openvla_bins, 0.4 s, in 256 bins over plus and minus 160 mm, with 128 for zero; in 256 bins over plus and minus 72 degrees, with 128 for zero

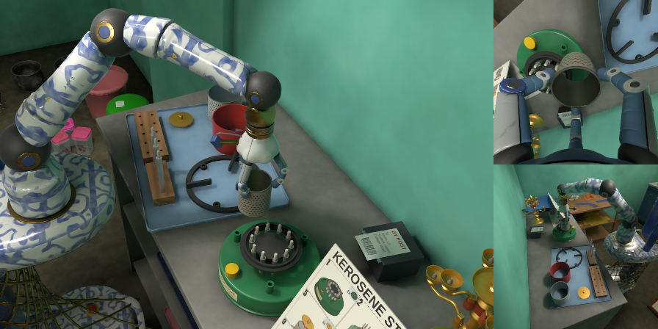R 20 40 1169, -4 74 68, 51 -56 65, 71, tips 0 -43 147, 38 22 147, -37 22 146. Base. Camera 1052, 4 -74 -68

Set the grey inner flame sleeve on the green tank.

156 160 83 127 140 138 101 128 128 128 128 128 128 128 128 128 128 128 128
